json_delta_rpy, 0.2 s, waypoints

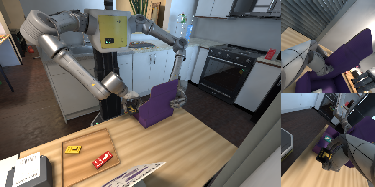R 583 -115 917, 0 -1 -100, 0 100 -1, 49, tips 13 17 134, 25 83 135, 7 83 135, -11 83 131. L 680 118 932, -3 -98 -18, -100 3 0, 3, tips 15 -28 134, 24 -48 133, 6 -48 133, -11 -52 132. Base. Camera 1098 -416 1397, -69 49 -53, 55 83 5

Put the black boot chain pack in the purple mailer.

{"right": {"position": {"x": 3.1, "y": 65.4, "z": 1.0}, "rotation": {"roll": 0.1, "pitch": 0.2, "yaw": 0.3}, "grip": 0.33, "thumb": {"thumb_x": 3.0, "thumb_y": 33.0, "thumb_z": -8.1}, "index": {"index_x": -1.6, "index_y": -18.4, "index_z": -3.9}, "middle": {"middle_x": -0.3, "middle_y": -10.7, "middle_z": -2.3}, "ring": {"ring_x": -0.1, "ring_y": -4.4, "ring_z": -0.8}}, "left": {"position": {"x": 0.1, "y": -0.2, "z": 1.1}, "rotation": {"roll": 0.0, "pitch": -0.1, "yaw": 0.0}, "grip": 0.00, "thumb": {"thumb_x": 0.0, "thumb_y": -28.2, "thumb_z": -9.0}, "index": {"index_x": -4.3, "index_y": 12.7, "index_z": -6.0}, "middle": {"middle_x": -2.0, "middle_y": 12.8, "middle_z": -8.7}, "ring": {"ring_x": 0.0, "ring_y": 0.1, "ring_z": 0.0}}, "base": {"forward": -0.1, "left": 0.1, "turn_left": 0.0}}
